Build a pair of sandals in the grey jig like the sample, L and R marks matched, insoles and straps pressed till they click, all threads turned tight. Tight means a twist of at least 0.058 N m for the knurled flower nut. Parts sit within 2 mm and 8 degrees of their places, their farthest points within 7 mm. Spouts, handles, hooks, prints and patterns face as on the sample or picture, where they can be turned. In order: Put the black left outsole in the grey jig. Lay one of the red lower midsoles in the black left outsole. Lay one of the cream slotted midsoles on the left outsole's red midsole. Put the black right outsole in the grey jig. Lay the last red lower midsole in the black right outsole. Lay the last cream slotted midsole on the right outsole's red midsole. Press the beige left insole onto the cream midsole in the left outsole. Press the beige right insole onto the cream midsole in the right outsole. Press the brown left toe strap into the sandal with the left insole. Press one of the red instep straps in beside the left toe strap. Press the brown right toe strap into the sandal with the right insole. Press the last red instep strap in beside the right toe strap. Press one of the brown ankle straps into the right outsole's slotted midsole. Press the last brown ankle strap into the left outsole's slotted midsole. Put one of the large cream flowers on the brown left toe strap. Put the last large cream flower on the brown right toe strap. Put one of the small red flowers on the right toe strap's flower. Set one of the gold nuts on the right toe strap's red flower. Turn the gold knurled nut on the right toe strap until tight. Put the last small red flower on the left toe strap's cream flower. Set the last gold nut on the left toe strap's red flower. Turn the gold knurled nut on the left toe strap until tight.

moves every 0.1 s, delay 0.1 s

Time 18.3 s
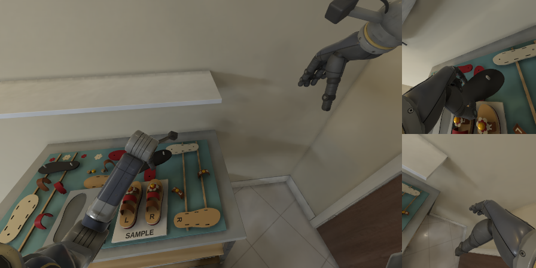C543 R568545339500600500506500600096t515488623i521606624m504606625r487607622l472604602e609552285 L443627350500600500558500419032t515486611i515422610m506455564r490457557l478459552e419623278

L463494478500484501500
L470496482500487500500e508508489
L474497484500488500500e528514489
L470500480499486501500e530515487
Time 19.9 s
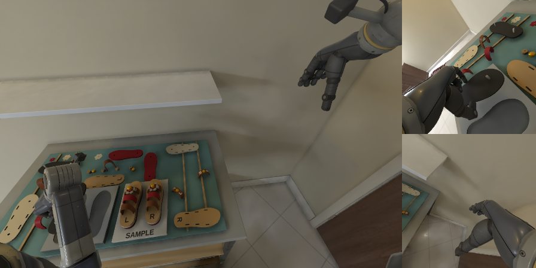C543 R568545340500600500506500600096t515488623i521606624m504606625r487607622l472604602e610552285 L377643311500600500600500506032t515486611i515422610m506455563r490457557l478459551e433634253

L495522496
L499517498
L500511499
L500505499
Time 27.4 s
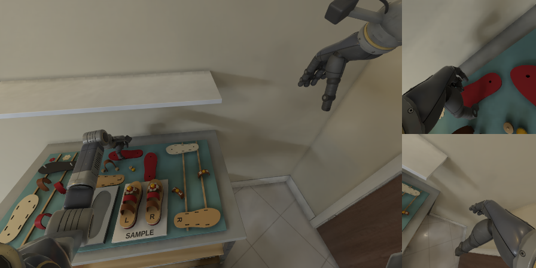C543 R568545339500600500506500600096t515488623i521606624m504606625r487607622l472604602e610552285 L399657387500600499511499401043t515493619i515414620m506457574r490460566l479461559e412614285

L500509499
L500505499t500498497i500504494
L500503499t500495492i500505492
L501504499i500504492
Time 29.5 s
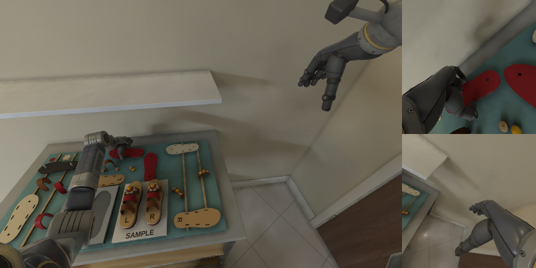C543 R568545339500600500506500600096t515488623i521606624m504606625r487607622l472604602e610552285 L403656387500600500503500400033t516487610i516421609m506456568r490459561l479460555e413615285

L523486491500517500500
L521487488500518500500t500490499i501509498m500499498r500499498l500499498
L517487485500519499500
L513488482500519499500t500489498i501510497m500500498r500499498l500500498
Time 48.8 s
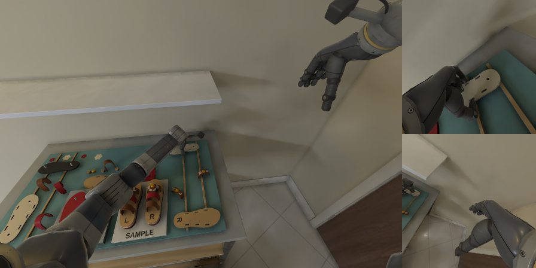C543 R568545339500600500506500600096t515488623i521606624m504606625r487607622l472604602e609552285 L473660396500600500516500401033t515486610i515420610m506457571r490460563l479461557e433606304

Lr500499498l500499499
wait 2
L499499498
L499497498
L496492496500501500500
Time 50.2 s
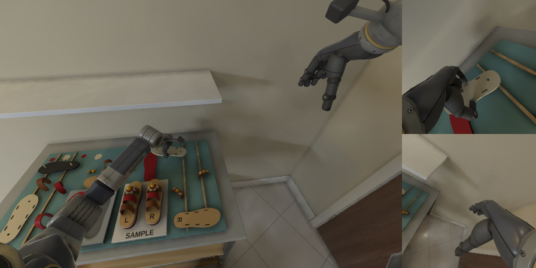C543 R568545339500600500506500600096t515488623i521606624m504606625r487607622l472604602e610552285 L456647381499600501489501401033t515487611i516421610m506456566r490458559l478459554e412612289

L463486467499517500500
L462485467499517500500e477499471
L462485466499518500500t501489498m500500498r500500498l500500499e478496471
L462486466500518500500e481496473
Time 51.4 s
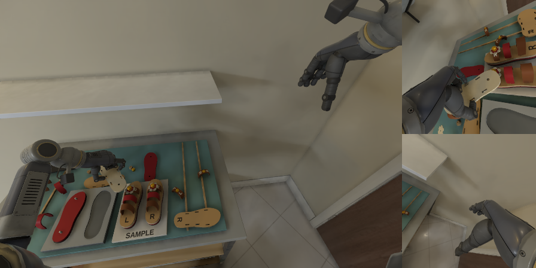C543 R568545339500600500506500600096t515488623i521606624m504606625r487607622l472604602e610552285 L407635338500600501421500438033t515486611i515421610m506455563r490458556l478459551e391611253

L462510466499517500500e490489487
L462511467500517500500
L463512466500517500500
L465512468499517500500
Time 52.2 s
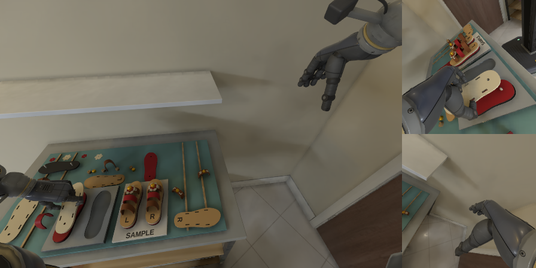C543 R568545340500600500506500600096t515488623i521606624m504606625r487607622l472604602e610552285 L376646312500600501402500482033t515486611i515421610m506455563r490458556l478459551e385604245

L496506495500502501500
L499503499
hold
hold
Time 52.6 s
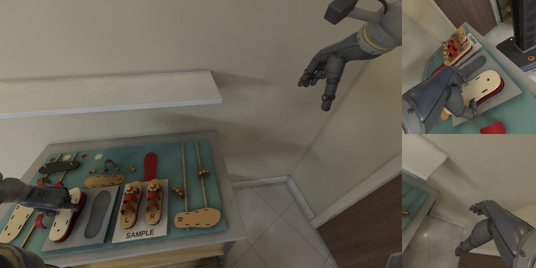C543 R568545340500600500506500600096t515488623i521606624m504606625r487607622l472604602e610552285 L373649309500600501401500487033t515486611i515421610m506455563r490458556l478459551e385604245

L501499499
hold
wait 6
L502499499
hold
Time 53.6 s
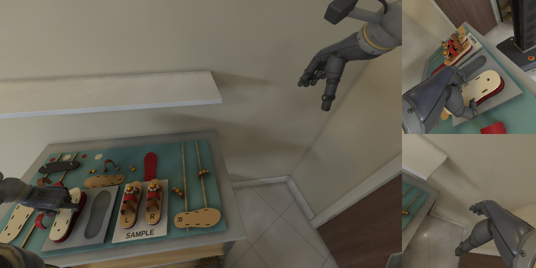C543 R568545340500600500506500600096t515488623i521606624m504606625r487607622l472604602e610552285 L373649309500600501401500487033t515486611i515421610m506455563r490458556l478459551e385604245

hold
hold
L501500500497501500500
L501500500495502500500
L501500500494503501500
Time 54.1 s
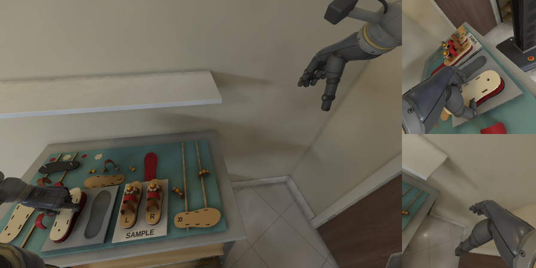C543 R568545340500600500506500600096t515488623i521606624m504606625r487607622l472604602e610552285 L374649309500600499401500487033t515486611i515421610m506455563r490458556l478459551e384604246

L501500500494503501500
L500502499496502500500
L500503499
L501502499e498498500
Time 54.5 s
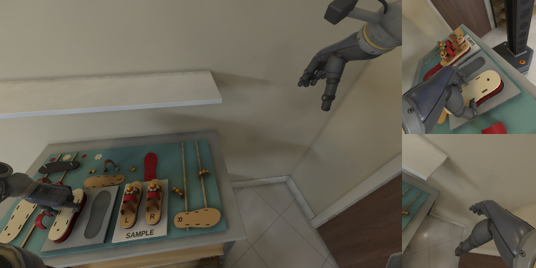C543 R568545340500600500506500600096t515488623i521606624m504606625r487607622l472604602e610552285 L374650309499600491400499491033t515486611i515421610m506455563r490458556l478459551e383602249

L501502499
L500502499
L500502499
L501502499
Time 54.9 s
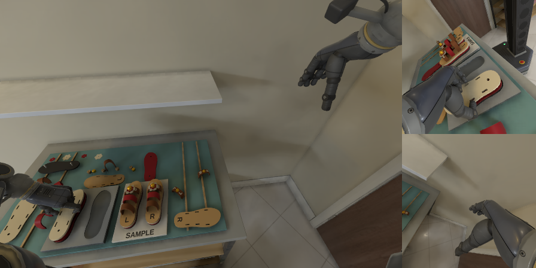C543 R568545340500600500506500600096t515488623i521606624m504606625r487607622l472604602e610552285 L374651309499600491400499491033t515486611i515421610m506455563r490458556l478459551e383601249

L501502499
hold
hold
hold
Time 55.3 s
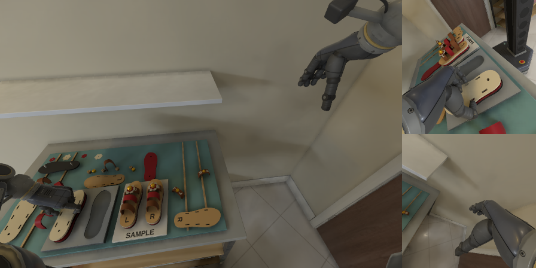C543 R568545340500600500506500600096t515488623i521606624m504606625r487607622l472604602e610552285 L374652309499600491400499491034t516487611i515421610m506455563r490458556l478459551e383601250

L501502499
L501504499
Lt500488497r500499500
L501501499t500491498i501507498
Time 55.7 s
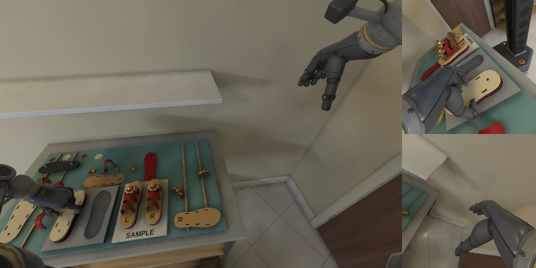C543 R568545340500600500506500600096t515488623i521606624m504606625r487607622l472604602e610552285 L374653309499600491400499491033t516487611i515421610m506455563r490458556l478459551e383602250

Lt500497500i500503500r500500499
Lt500501501i500499501r500501500
Lt500502504i500498504
Lt500503506i500496506
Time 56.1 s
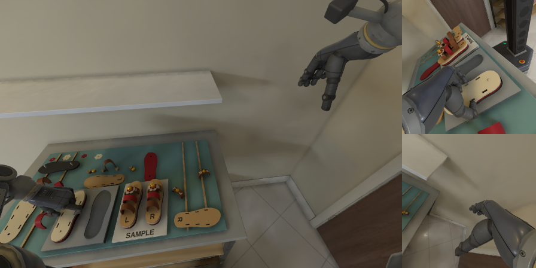C543 R568545340500600500506500600096t515488623i521606624m504606625r487607622l472604602e610552285 L374654309499600491400499491034t515487611i515421611m506455563r490457556l478459551e383602250

Lt499503506i500496506
hold
Lt499501502
Lt501501501
hold
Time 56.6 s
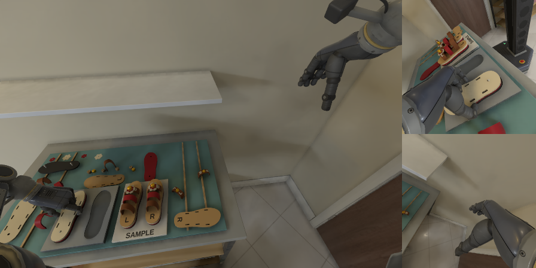C543 R568545340500600500506500600096t515488623i521606624m504606625r487607622l472604602e610552285 L374654309499600491400499491041t515491619i515416618m506455563r490458556l478459551e383602250

Lt501500499i500499501m500501503r500501502l500500501
Lt500500499m500501507r500501504l501503503
Lm500501508l501502505
Li500499500m500500506r500501506l501501503
L501496499m500500504l500500502
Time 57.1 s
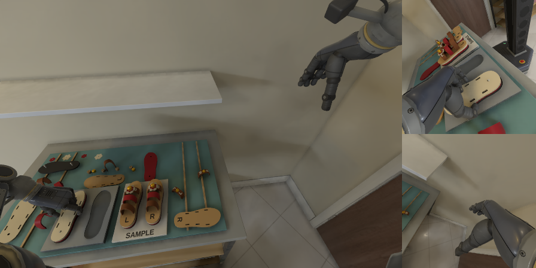C543 R568545340500600500506500600096t515488623i521606624m504606625r487607622l472604602e610552285 L374654309499600491400499491041t516492618i515415619m506457569r490459560l478461554e383602250

L501492500t500501501i500499501m500500503r500500504l500500502
L503486502500498500500r500500502
L507482504501497500500r500500502l501500502
L512479508502494501500e496494494
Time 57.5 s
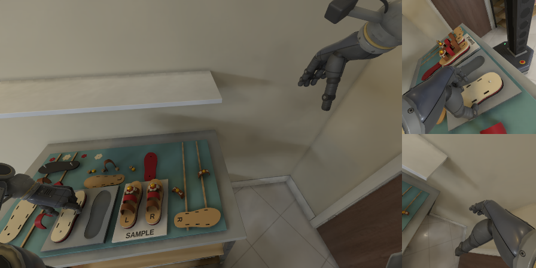C543 R568545340500600500506500600096t515488623i521606624m504606625r487607622l472604602e610552285 L374651310500600491400499490042t515492619i515414619m506457574r490460565l478461557e383601249

L518478513502490501500l500500502e496493493
L523478518502487501500l500500501e500500495
L527479521503485500500e504507498
L529480523504484500500e506509499
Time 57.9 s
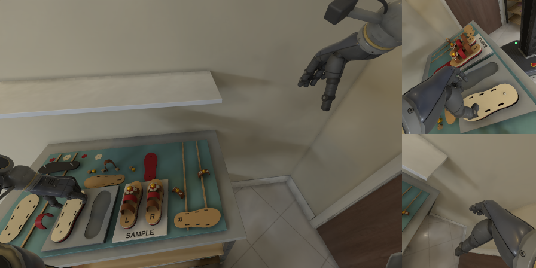C543 R568545340500600500506500600096t515488623i521606624m504606625r487607622l472604602e610552285 L381642316499600493403497477042t516493619i515414620m506457574r490460566l478461559e382600247

L529481522504484500500e506508501
L526483519503486500500
L521485516502488500500
L514489511502492500500
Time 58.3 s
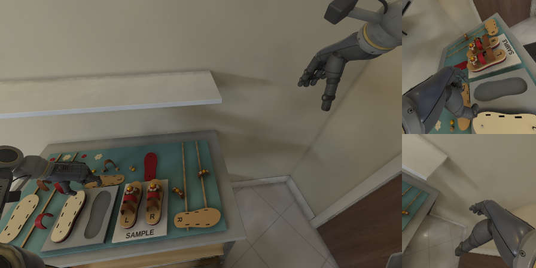C543 R568545340500600500506500600096t515488623i521606624m504606625r487607622l472604602e610552285 L393634325499600498411499455042t516493619i515414620m506457574r490460566l479461559e384604247

L509493506502495499500
L504497502
hold
hold
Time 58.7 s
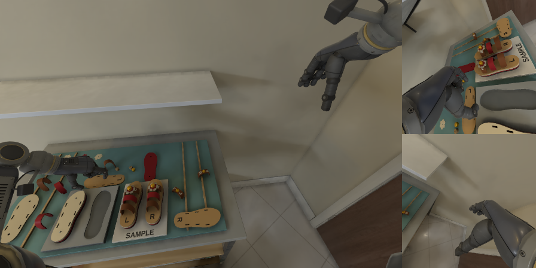C543 R568545340500600500506500600096t515488623i521606624m504606625r487607622l472604602e610552285 L398631329500600500415500448042t516493619i515414620m506457574r490460566l479461559e385605248

hold
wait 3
B499503500
B498511500
L499500499 B496522500
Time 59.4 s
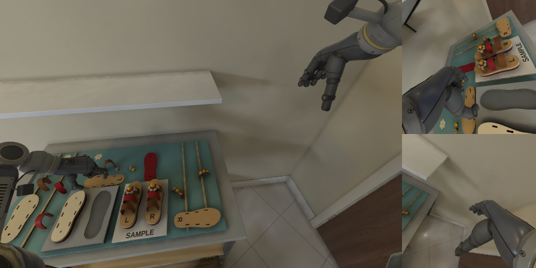C543 R568545339500600500506500600096t515488623i521606624m504606625r487607622l472604602e609552285 L397631329500600500415500448042t516493619i515414620m506457574r490460566l479461559e385605247

L496501499500500500500 B493534500
B491544501
B490552501
B489557501
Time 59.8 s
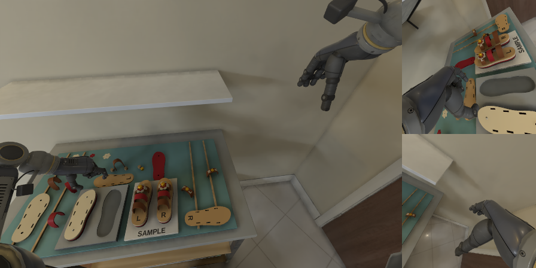C543 R567545339499600500506500600096t515488623i521606624m504606625r487607622l472604602e608552285 L397630329500600500415500448042t516493619i515414620m506457574r490460566l479461559e384605247

B488560500
B487560500
B488559500
B489555501
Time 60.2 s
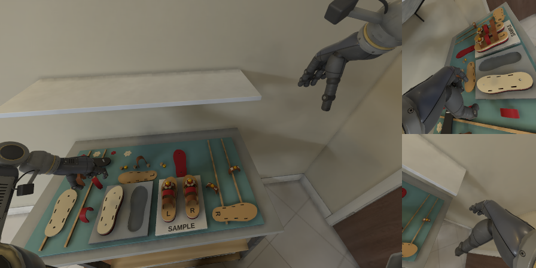C543 R568545339500600500506500600096t515488623i521606624m504606625r487607622l472604602e610552285 L397631329500600500415500448042t516493619i515414620m506457574r490460566l479461559e385605248

B490549501
B492541501
B494531500
L504498499 B496520500
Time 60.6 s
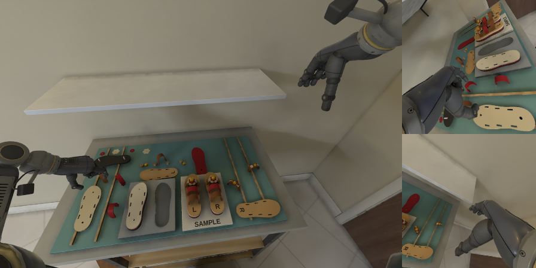C543 R568545340500600500506500600096t515488623i521606624m504606625r487607622l472604602e611552285 L398631329500600500415500448042t516493619i515414620m506457574r490460566l479461559e387605248

B498509500
hold
hold
hold
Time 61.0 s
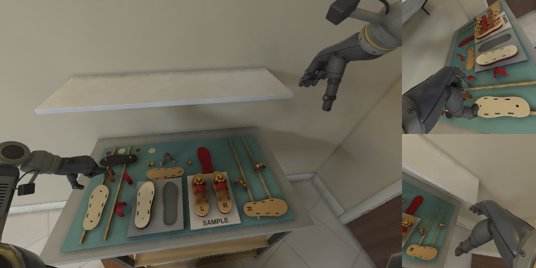C543 R569545340500600500506500600096t515488623i521606624m504606625r487607622l472604602e611553285 L398631329500600500415500448042t516493619i515414620m506457574r490460566l479461559e386605248

hold
hold
hold
hold
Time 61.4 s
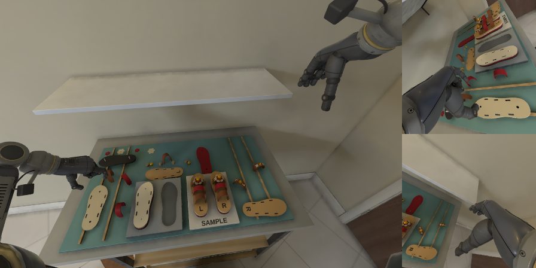C543 R568545339500600500506500600096t515488623i521606624m504606625r487607622l472604602e610552285 L397631329500600500415500448042t516493619i515414620m506457574r490460566l479461559e385605248

hold
L501500502500498500500
L500501505500496500500
L499502510500492500500
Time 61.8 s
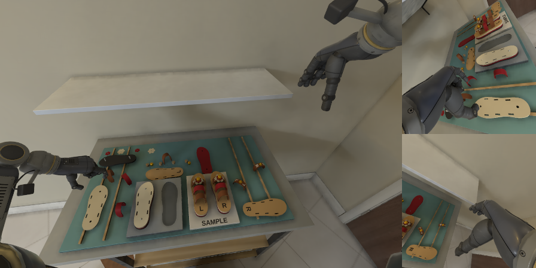C543 R568545340500600500506500600096t515488623i521606624m504606625r487607622l472604602e610552285 L397631330500600500415500447042t516493619i515414620m506457574r490460566l479461559e385605248

L498503516500489500500
L499504521500486500500
L499505524500483500500
L498505525500482500500
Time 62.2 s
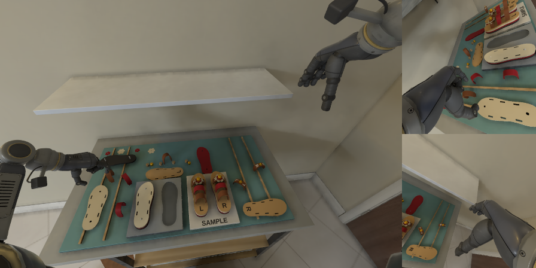C543 R568545340500600500506500600096t515488623i521606624m504606625r487607622l472604602e610552285 L397632336500600500425500434042t516493619i515414620m506457574r490460566l479461559e386606251

L498505525501482500500
L498505525501483501500e501500510
L498505525500483501500e500498512
L498504525500482500500e501499513
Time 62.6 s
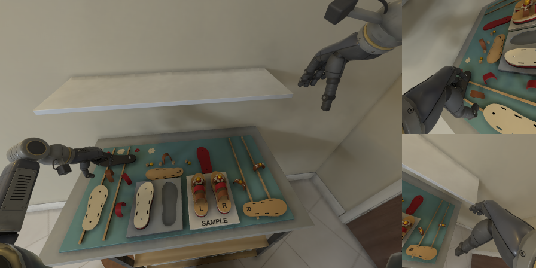C543 R568545339500600500506500600096t515488623i521606624m504606625r487607622l472604602e610552285 L396635348500600500445500417042t516493619i515414620m506457574r490460566l479461559e387606255

L498505525501482500500e503500514
L498505525501482501500
L498505525500482500500
L498506525500483500500
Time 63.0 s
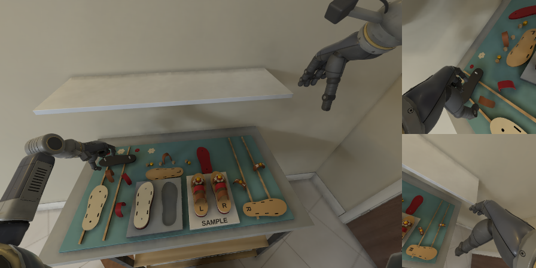C543 R568545339500600500506500600096t515488623i521606624m504606625r487607622l472604602e610552285 L395637359500600499469499405042t516493619i515414620m506457574r490460566l479461559e388606261

L498509525501483501500
L498513524501483501500
L499517522500484500500
L499519518500487500500
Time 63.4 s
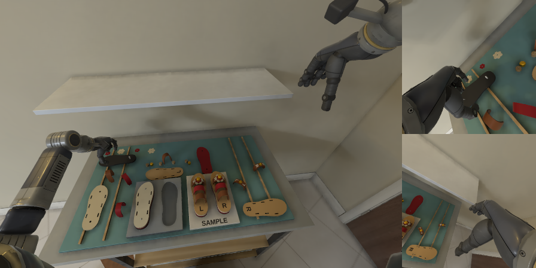C543 R568545339500600500506500600096t515488623i521606624m504606625r487607622l472604602e610552285 L394642371500600499495499400042t516493619i515414620m506457574r490460566l479461559e391606269

L499518513500490501500e506500511
L499513507501494501500
L500508502501498500500
L501504500
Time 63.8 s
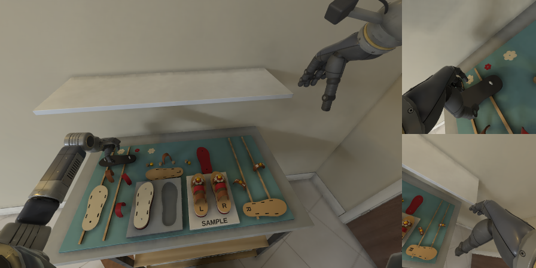C543 R568545339500600500506500600096t515488623i521606624m504606625r487607622l472604602e610552285 L393649377500600499510499401042t516493619i515414620m506457574r490460566l479461559e393606273

L500500499500500500500
hold
hold
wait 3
L500504499
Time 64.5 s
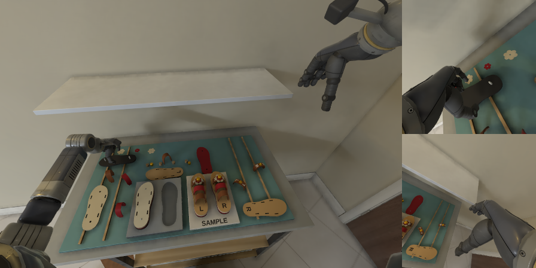C543 R568545339500600500506500600096t515488623i521606624m504606625r487607622l472604602e610552285 L393651377500600499510499401042t516493619i515414620m506457574r490460566l479461559e394607273

L499509499
L499514499501500500500
L499516499
L500513499
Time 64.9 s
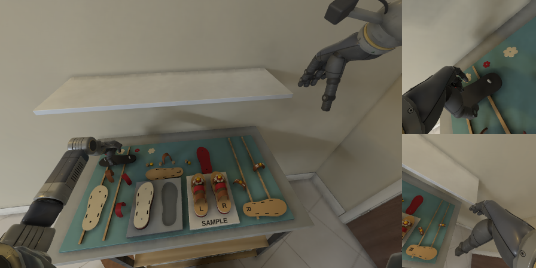C543 R568545339500600500506500600096t515488623i521606624m504606625r487607622l472604602e610552285 L393655377500600500510500401042t516493619i515414620m506457574r490460566l479461559e395608273

L500506499t500498497i500504494
L500504499t500495492i500505492
L500504499i500504492
L501504499t500496493i501504493
